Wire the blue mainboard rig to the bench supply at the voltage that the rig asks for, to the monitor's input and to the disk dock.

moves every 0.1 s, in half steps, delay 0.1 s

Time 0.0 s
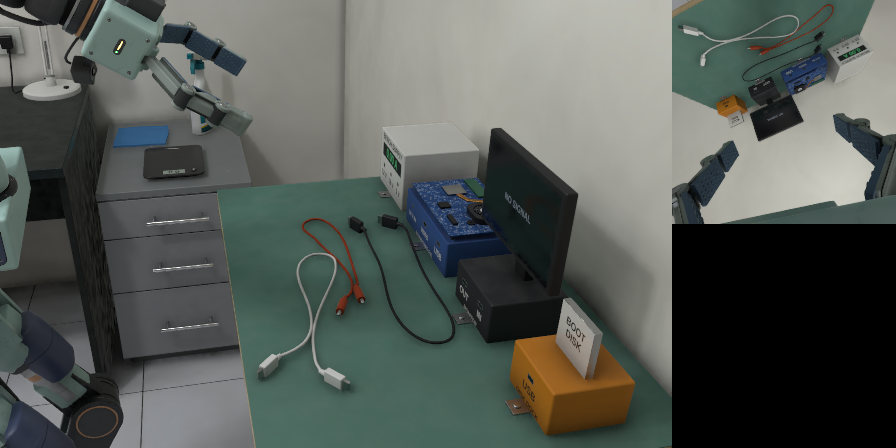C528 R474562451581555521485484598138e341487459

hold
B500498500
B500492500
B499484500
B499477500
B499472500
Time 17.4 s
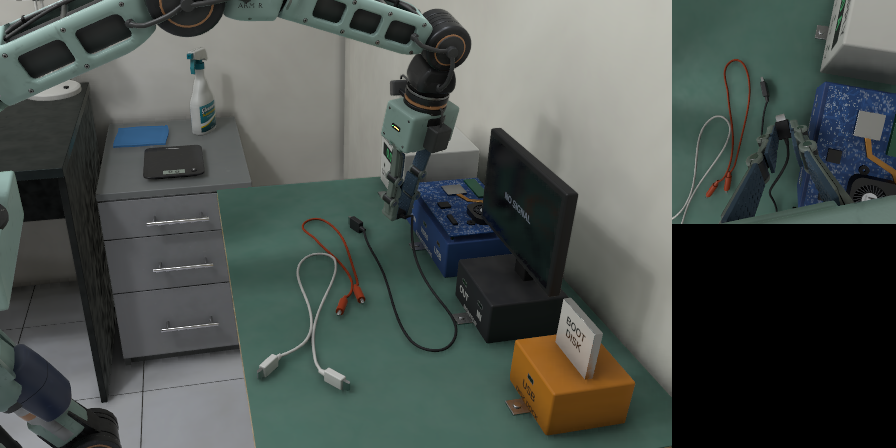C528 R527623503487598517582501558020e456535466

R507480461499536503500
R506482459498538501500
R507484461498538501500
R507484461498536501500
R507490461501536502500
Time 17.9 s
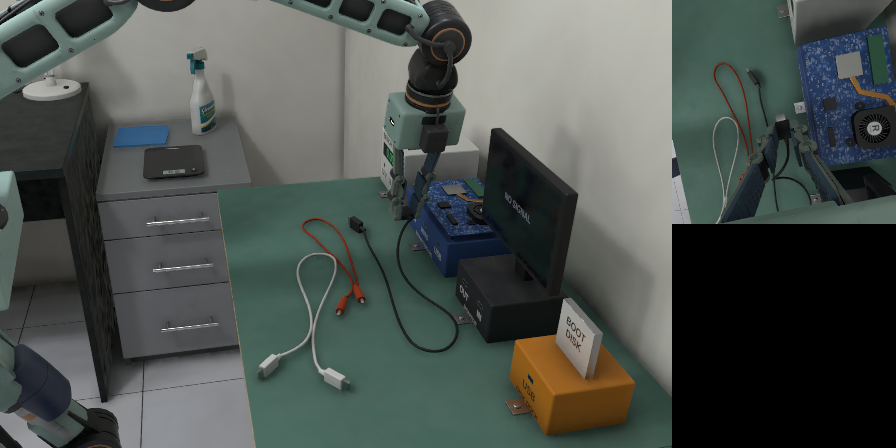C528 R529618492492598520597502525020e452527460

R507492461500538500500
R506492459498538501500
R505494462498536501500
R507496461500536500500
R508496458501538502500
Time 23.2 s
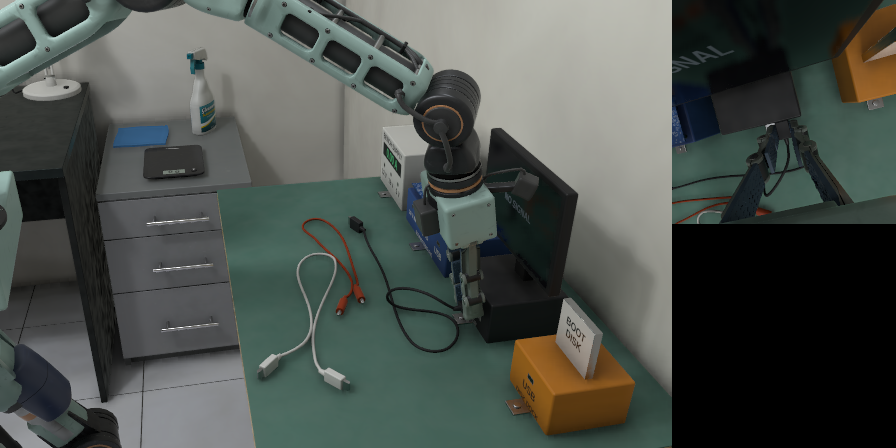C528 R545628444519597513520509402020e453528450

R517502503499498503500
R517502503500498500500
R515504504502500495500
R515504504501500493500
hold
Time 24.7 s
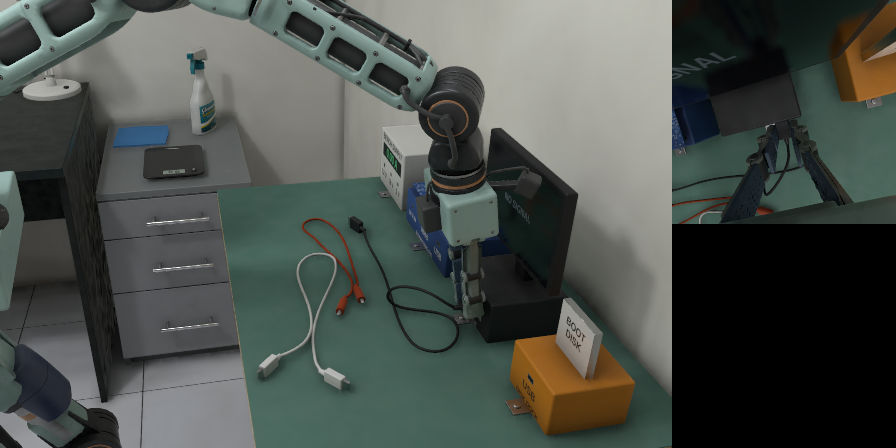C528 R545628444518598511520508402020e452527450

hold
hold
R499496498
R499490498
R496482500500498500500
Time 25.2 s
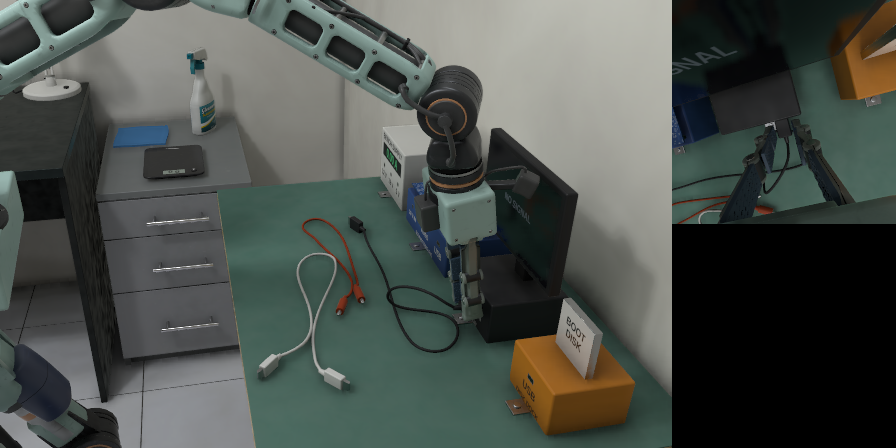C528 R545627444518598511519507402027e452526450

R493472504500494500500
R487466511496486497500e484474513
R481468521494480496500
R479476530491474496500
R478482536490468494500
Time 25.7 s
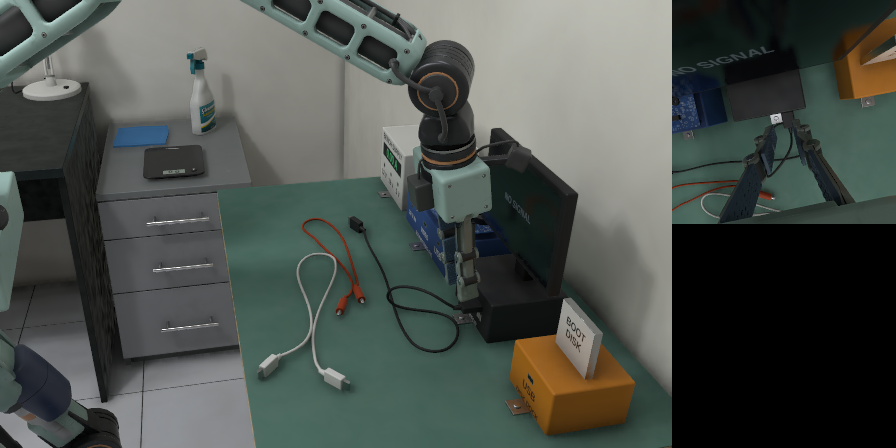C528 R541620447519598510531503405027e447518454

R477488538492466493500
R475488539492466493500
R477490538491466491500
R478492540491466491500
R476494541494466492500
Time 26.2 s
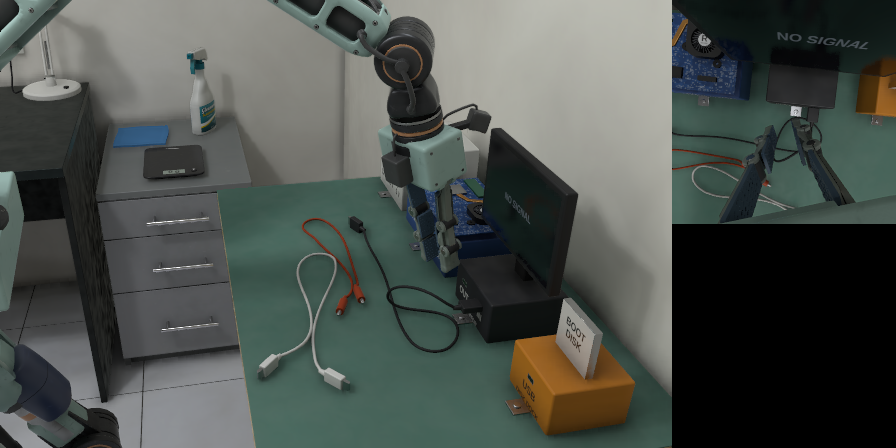C528 R535616458524597508560492420027e439509457

R477494538494466492500
R477494538495464489500
R477496538495464489500
R476498537496466488500
R477498538497468490500
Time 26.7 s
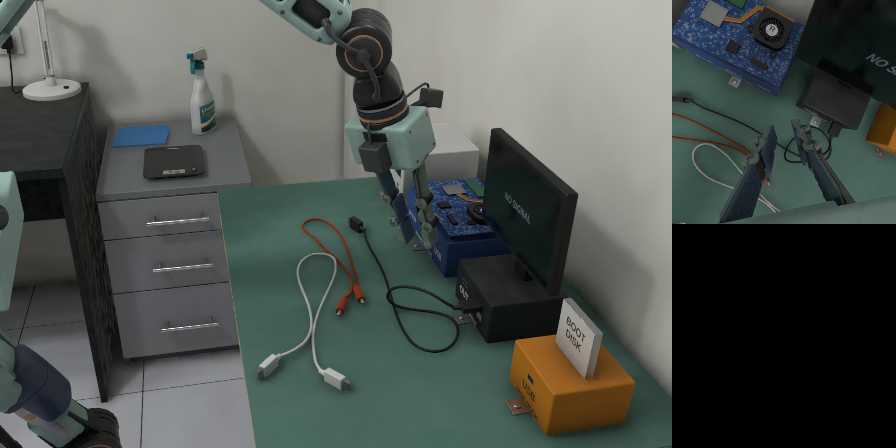C528 R528615469531595511581480445027e432502456

R478498540497466490500
R478500540499466489500
R476502537499468489500
R477502538501466488500
R478504540501466488500
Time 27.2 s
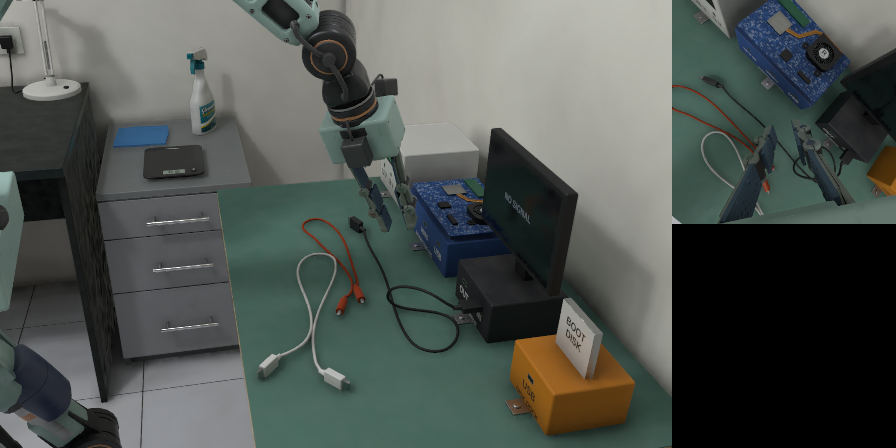C528 R522615480536591520592470474027e427499452

R478504538501466488500
R477504538504466489500
R477506538504466489500
R477508538504466489500
R477508538504466489500
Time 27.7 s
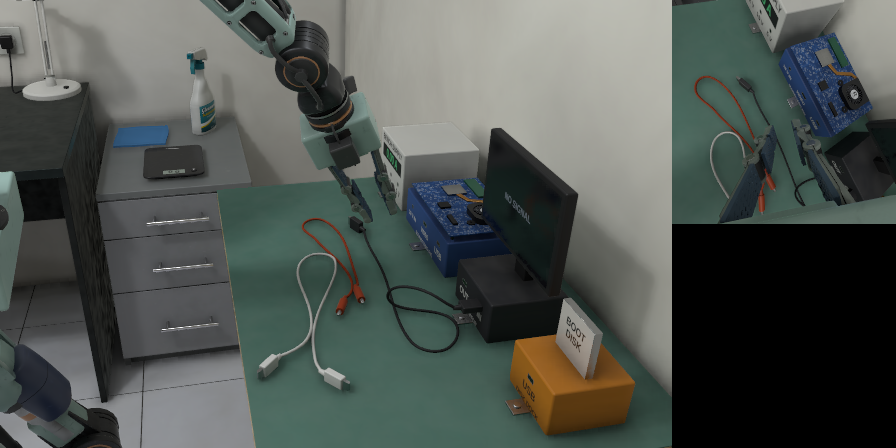C528 R516616490537587533591459503027e427499443

R477508538506466490500
R477510538506466490500
R477512538506466490500
R476514541508466489500
R477516538509466491500
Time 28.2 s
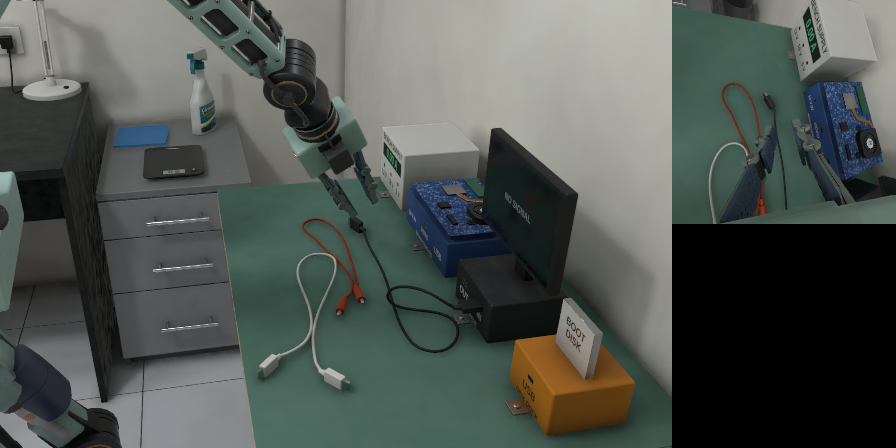C528 R509619501533581548581450530027e431506429

R478520536507468492500e528542457
R481524529507474492500e526542467
R485530523506480495500e527542473
R491530513504488498500e521536480
R496524506502494499500e515524490
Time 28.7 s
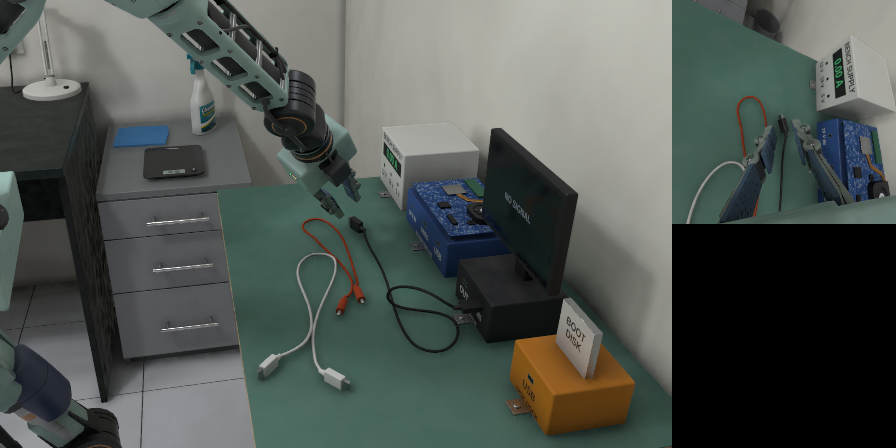C528 R504625508525576559569443544027e437515421

R498514501e509512496
hold
R500502500
hold
hold
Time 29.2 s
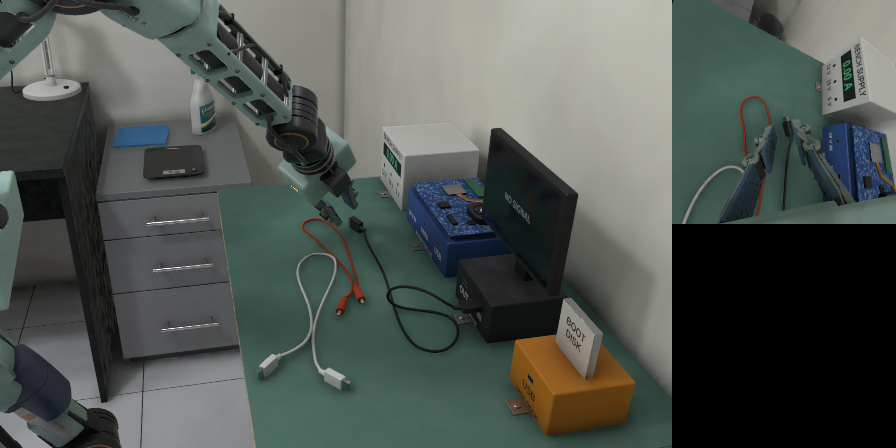C528 R504628509524576561568442546027e440518420

hold
R509512504498500501495
R518524509498498501500
R519528511
R514526506
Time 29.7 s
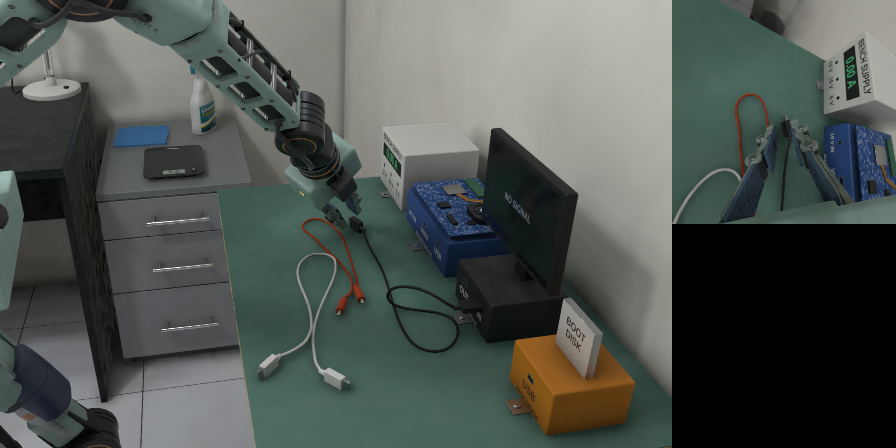C528 R507632511523576560568443547022e443522422

R509520504
R504514504
R508510507497500504500
R513510509495500507500
R514512511490500516500
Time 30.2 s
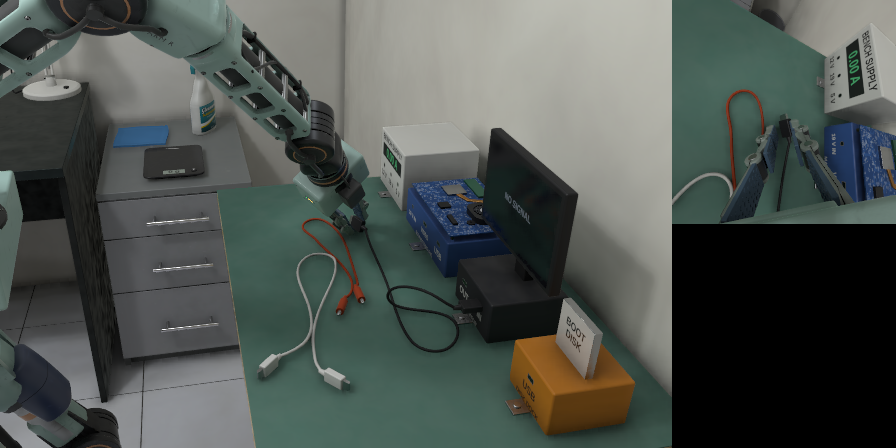C528 R510635513522577560568444547023e446524425

R513512509485500523500
R512510510480500528500
R516510510480502528500
R516510510479502529500
R513512509479500529500
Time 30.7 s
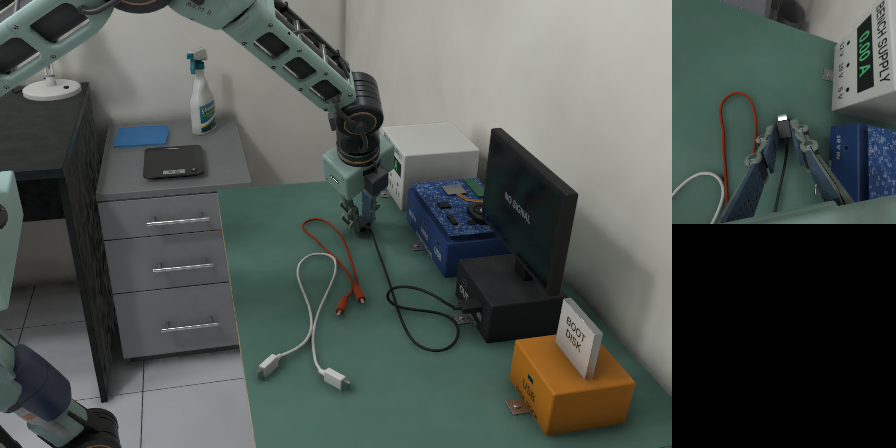C528 R513635515501589546579471554023e450524446

R511512508479500529500
R507510505480500528500
R507510505484500521500
R504508504489502514500
hold
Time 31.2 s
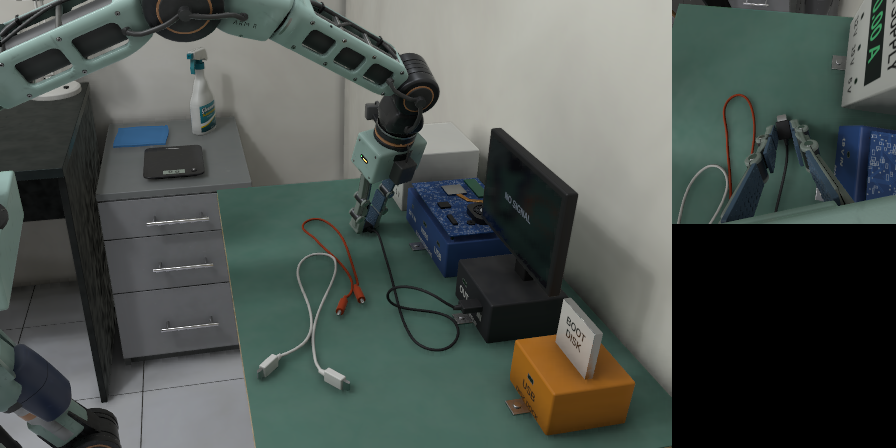C528 R515636516479593530582500557022e457536461

R501504502498500501500
hold
hold
R501504502502500499490
R501504502502500499490
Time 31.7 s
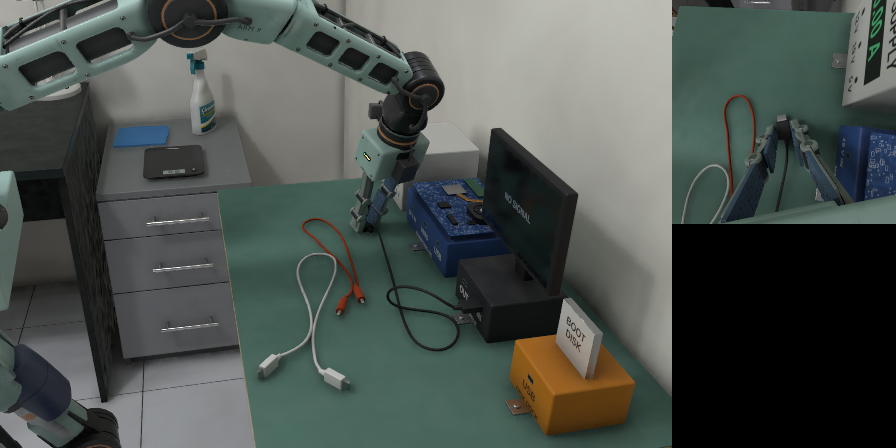C528 R515636516479593530582500557022e457537462

R501504502500500500490
R500504500500500500490
R500504500500500500490
R500504500500500500490
hold
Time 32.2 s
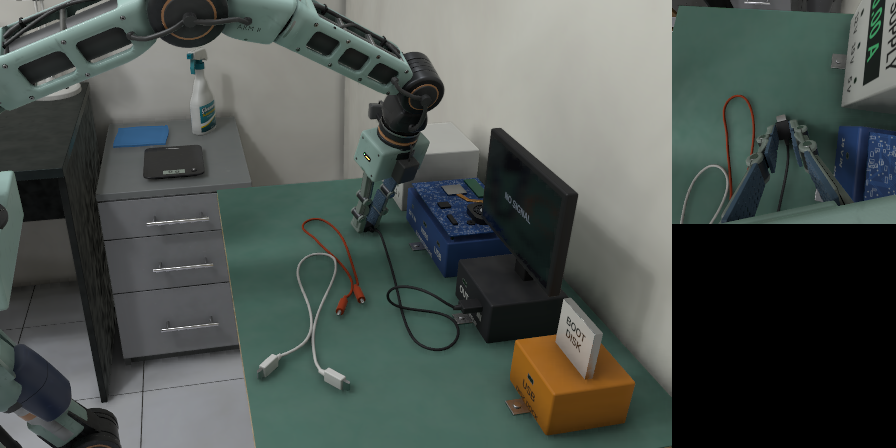C528 R515637517479593530582500557020e457537462

R500498500
R500488500500502500500
R501476497500506500500
R503468496500514500500
R505468493501522502500
R506474490501530502500
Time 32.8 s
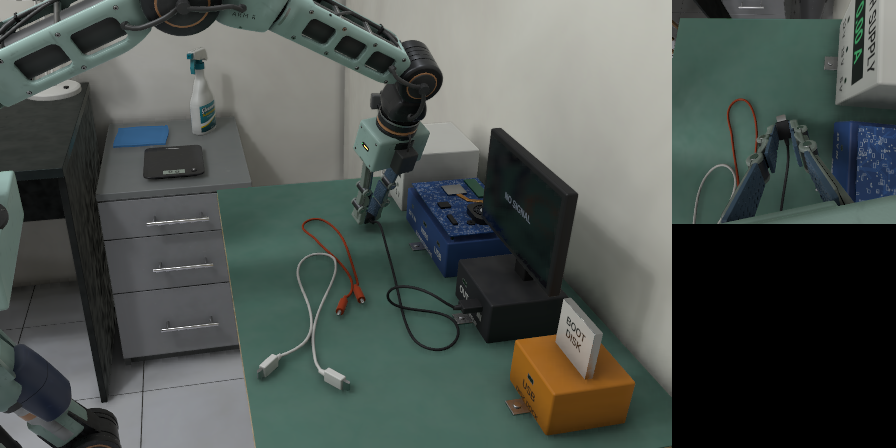C528 R516630516482593532588500548020e455531460

R506480490500534500500
R506480490500536500500
R506482490498538501500
R508484489498538501500
R508484489500536500500
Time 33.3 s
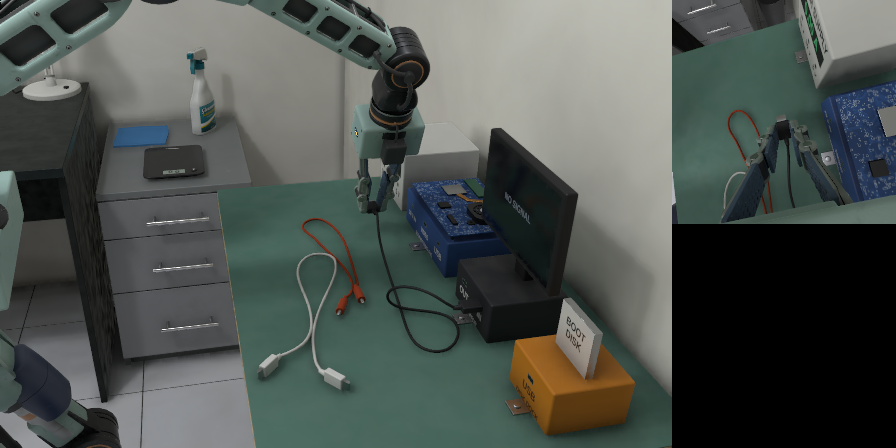C528 R517626513492593536598501519020e451524458

R508486489500536500500
R505488488500538500500
R506492490500538500500
R506494490499536498500
R507496487497536499500
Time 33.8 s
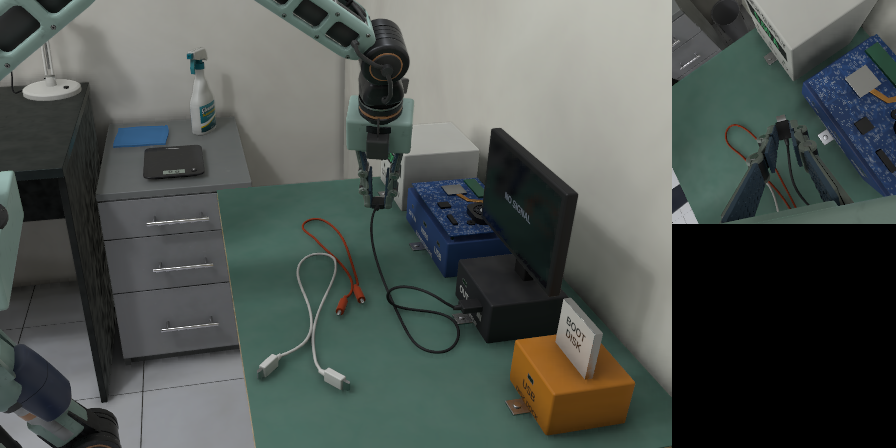C528 R519623510506593536599501483020e445516457

R506496490498536501500
R506498490500538500500
R505500488500538500500
R506498490500536500500
R508500489498536501500
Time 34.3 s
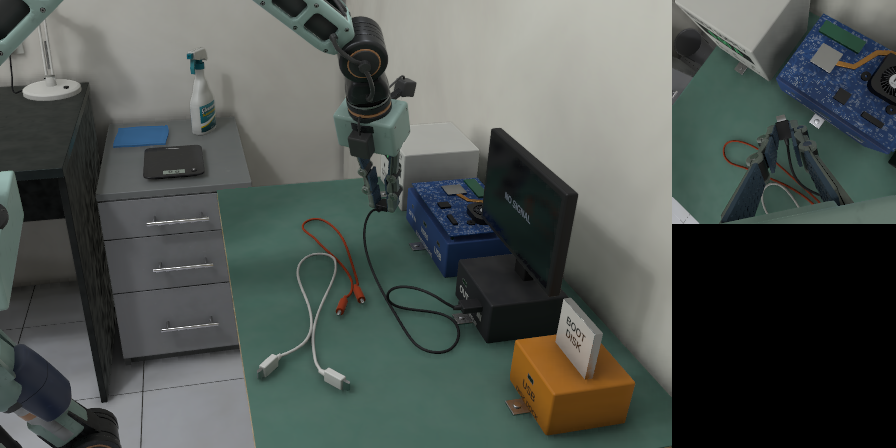C528 R521622507519593531585501447020e439509461

R508502489498536501500
R507502487499536498500
R507504487499538498500
R505504488500538500500
R506506490500536500500
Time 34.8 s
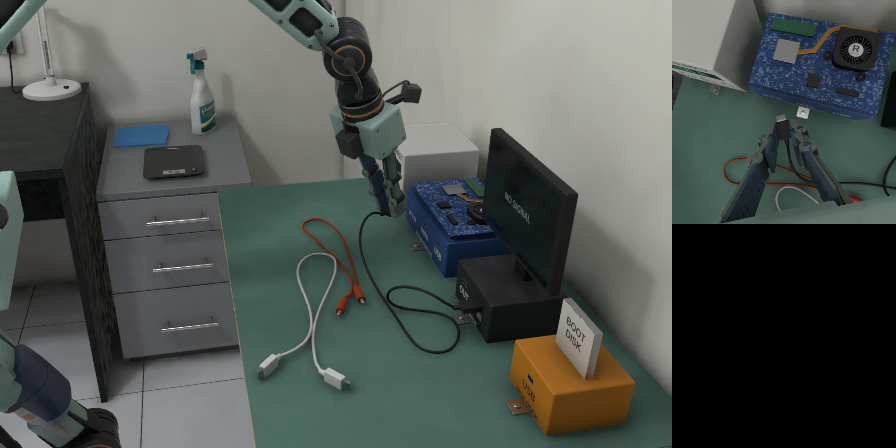C528 R523623504528593523561501421020e435507469

R507508487500536500500
R507510487498538501500
R504512491498534501500
R505512493499530498500
R504508491499522498500
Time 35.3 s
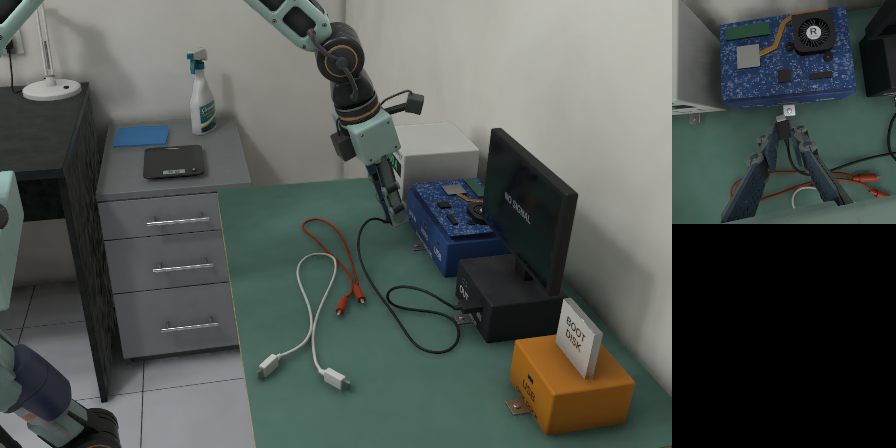C528 R525626501534593512532501405020e433508478

R502506495500514500500
hold
R500502500
hold
hold
R509502500500506500500
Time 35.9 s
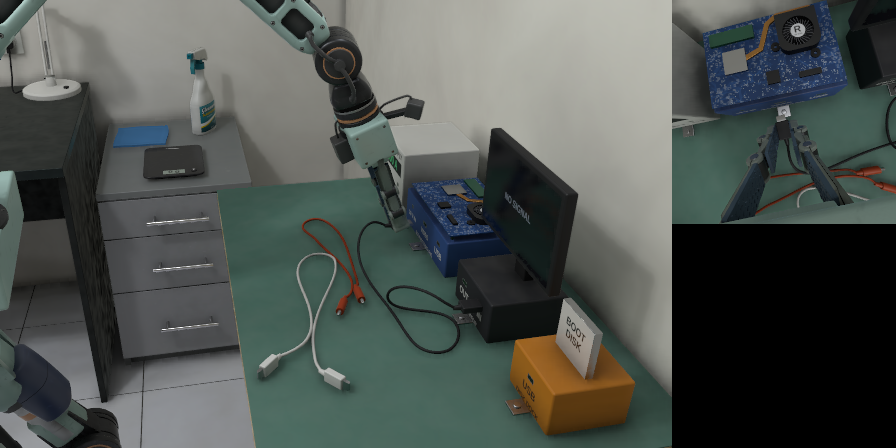C528 R525627500534593510526501403020e433508480

R519504502500510500500
R521506503500508500500
R517504503502504499500
R514500502
R513498503
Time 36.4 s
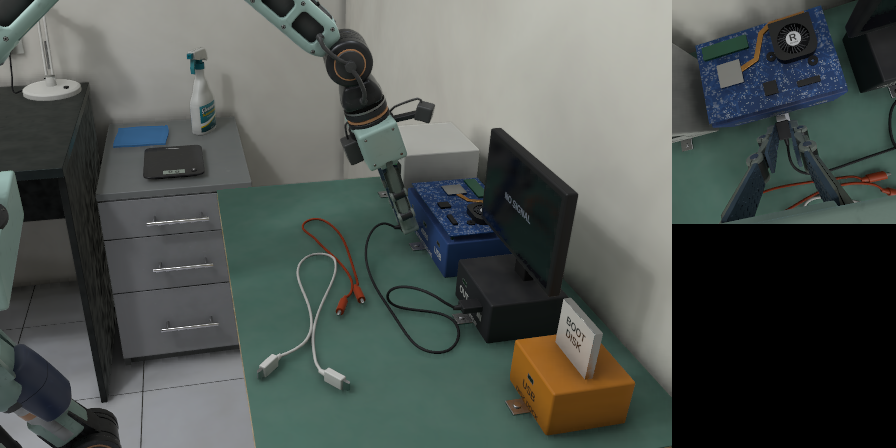C528 R529628501535593509520502402020e435511482

R511500504
R511500504e503510510
Re502508508
hold
hold
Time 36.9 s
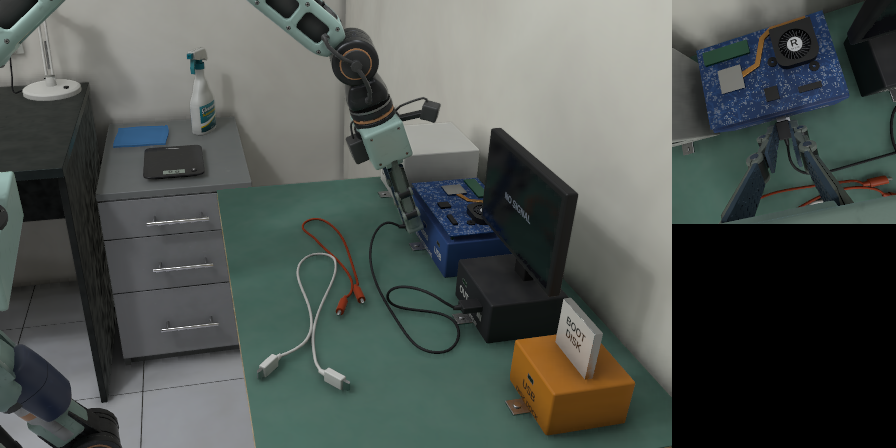C528 R531628501534593509520502402020e436513483

R510502502
R514502502
R520502504
R522504504
R525504505500502496500
R528506506
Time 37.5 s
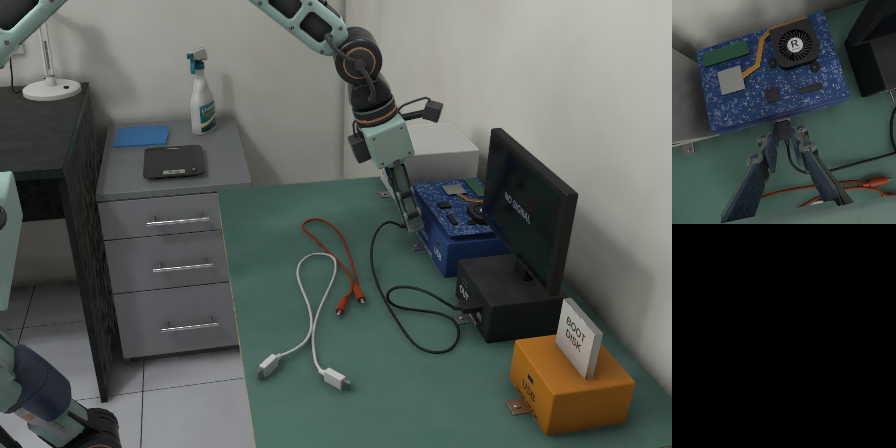C528 R532627501533594509520502402020e437515484

hold
hold
hold
hold
R520506504499498494500
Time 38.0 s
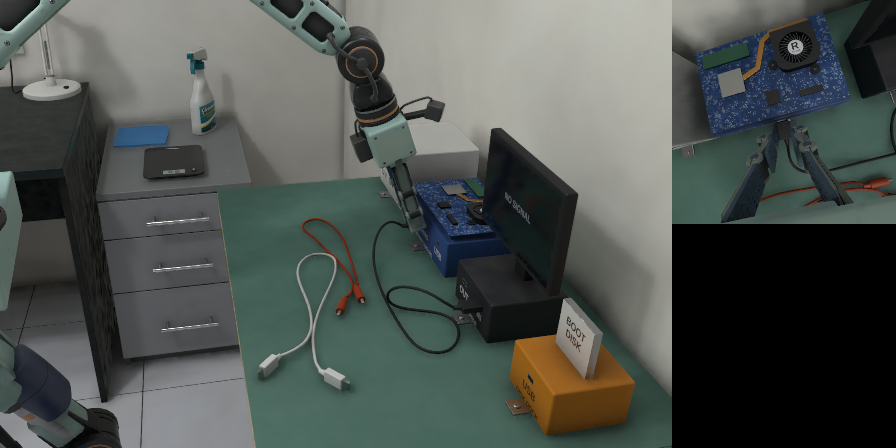C528 R532628502534594508520501402020e437515484

R518506504498498492500
R518506504500504496500
R519504506500508500500
R518504504500504504500
R520502504498498505500
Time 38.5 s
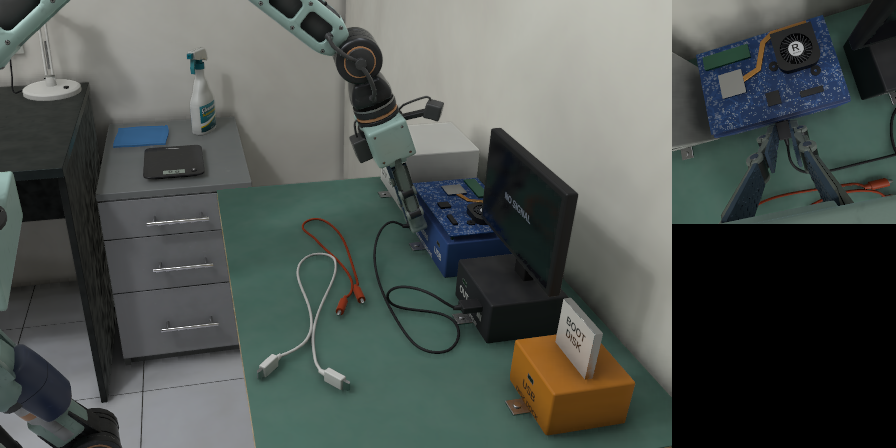C528 R533628502534594506519500402020e437516485

hold
R518506504500500496500
hold
R518506504499502494500
hold
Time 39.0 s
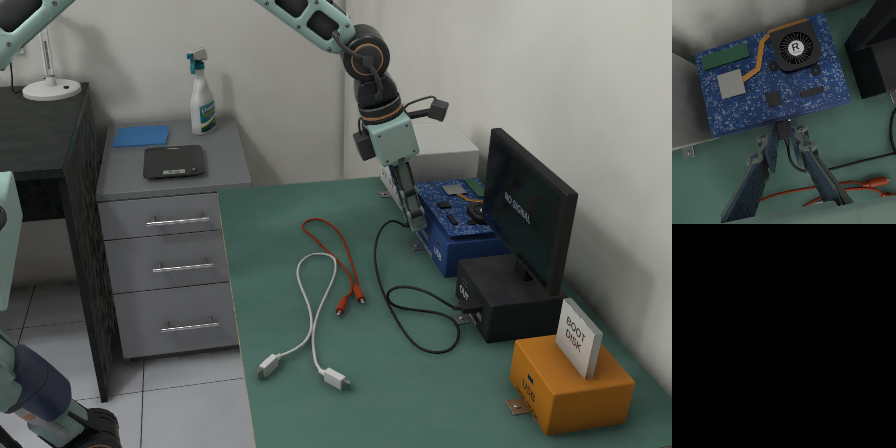C528 R533627502532595507520501402020e438516484

hold
R513504503500500496500
R507504501
R502502499500500496500
R497502499
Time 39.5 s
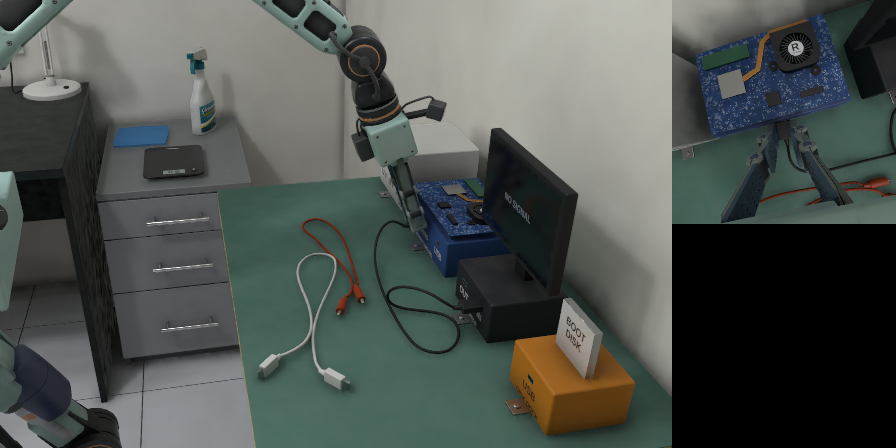C528 R533628502534594507519501402020e436515485

R497500499501500497500
R497500499
hold
hold
R497500499500500500510
R497500499500500500507
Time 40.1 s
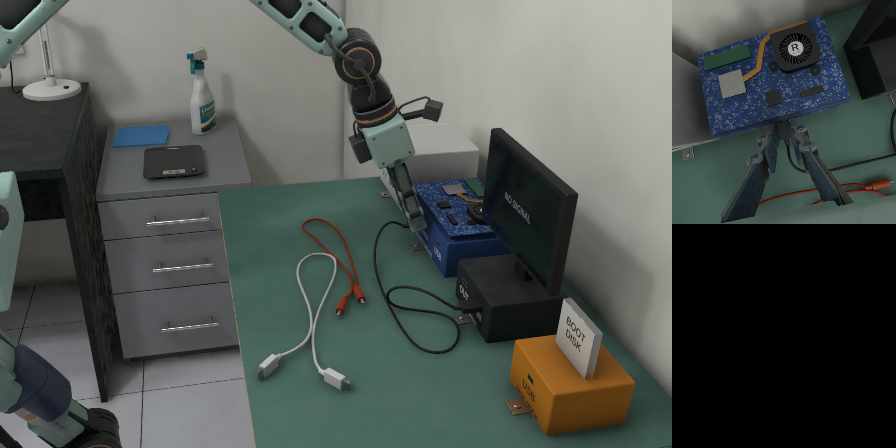C528 R533628502535593508519501402020e436514484

hold
hold
R499496498
R497490499
R492482497500502500500
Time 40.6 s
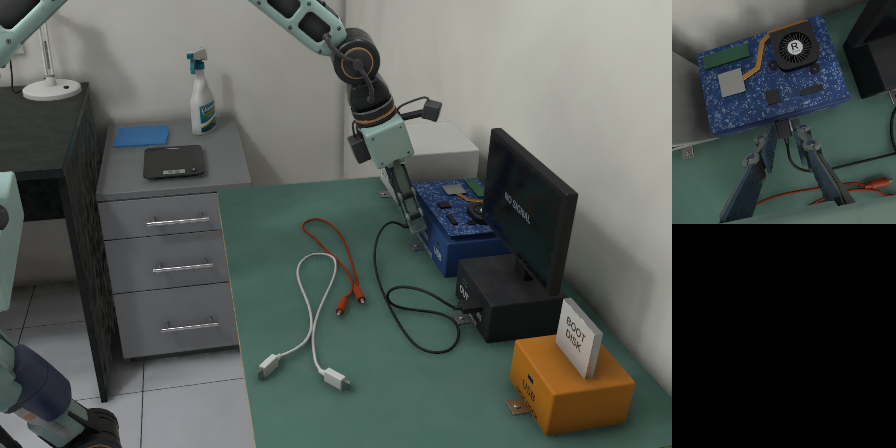C528 R532627502535593508519501402027e435514484

R488474495500506500500
R486470489500512500500
R485472483500522500500
R485480479498530501500
R484484477498534501500
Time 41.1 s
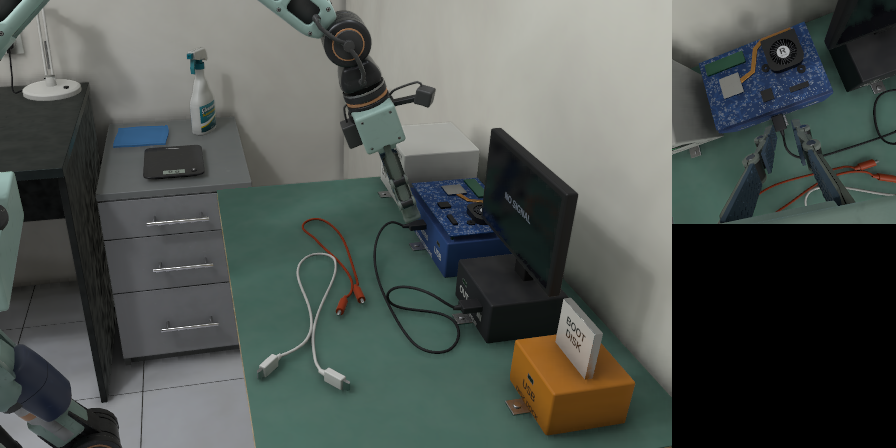C528 R528620498536593503507501400027e429509487

R483490475500536500500
R485490474500536500500
R487492473500536500500
R485494474498536501500
R482496473498536501500
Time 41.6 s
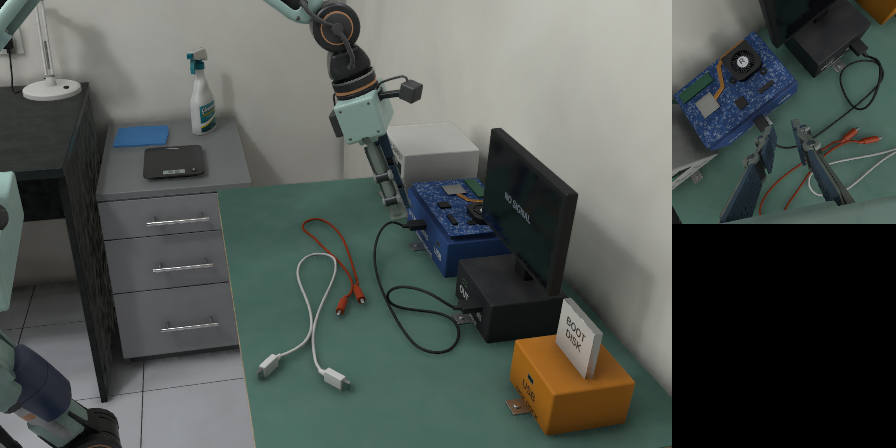C528 R524617491535593491473501404027e424508494

R485496474499536498500
R485496474499536498500
R485496474498536501500
R485498474498536501500
R486498476500536500500
